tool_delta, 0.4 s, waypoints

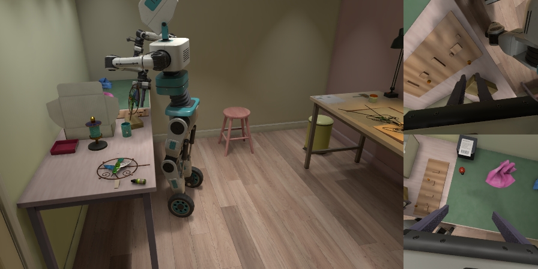R -554 507 2306, -33 94 -8, -24 0 97, 128. L -461 709 1971, -13 91 -40, 95 -1 -32, 28. Base. Camera 1579, -1 43 90, 100 2 0

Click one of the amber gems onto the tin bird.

R500500500 L524500552500500500500 B500500500
